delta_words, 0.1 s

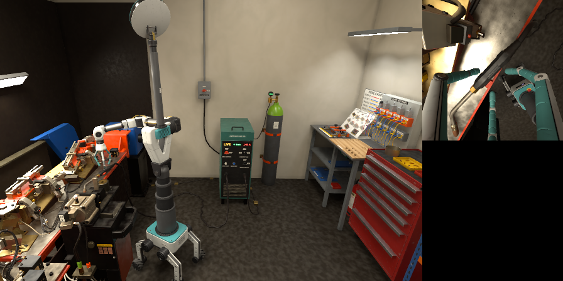R -912 951 1841, 1 100 -1, 100 -1 -5, 70, tips 0 -41 200, 35 21 200, -36 20 200. Base. Camera 1830, 0 36 93, 100 0 0

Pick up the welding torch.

R left 14 down 4 away 4 tipleft 1 open 1t500500500i500500500m500500500 B500500500
